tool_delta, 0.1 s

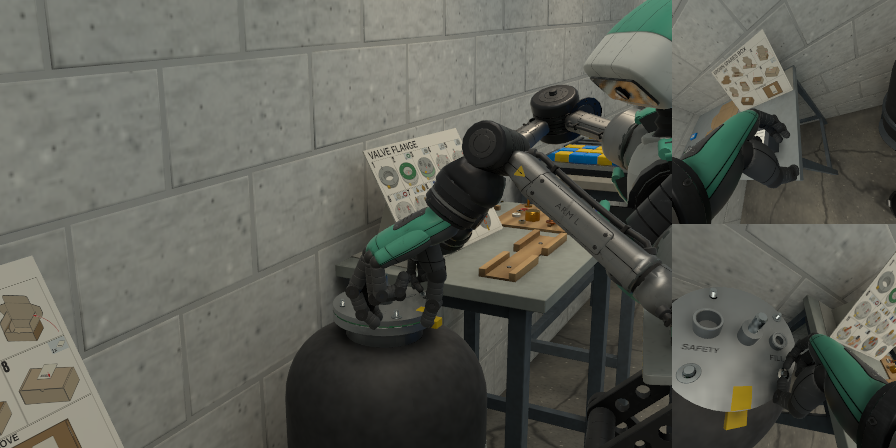R 160 539 1461, 1 100 0, -50 0 87, 6, tips 17 31 107, 18 60 108, 6 45 63, -10 43 56, -22 42 51. L 65 336 850, 1 100 1, 98 -1 -19, 44, tips 15 -17 125, 24 -76 125, 6 -77 125, -10 -40 66, -22 -39 60. Base. Camera 567, -1 26 97, 100 3 0

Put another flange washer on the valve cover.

R499500503500500500494t500504497i501494498m500500500r500500500l500500500 L500500500500500500499t500500500r500500500l500500499 B500500500
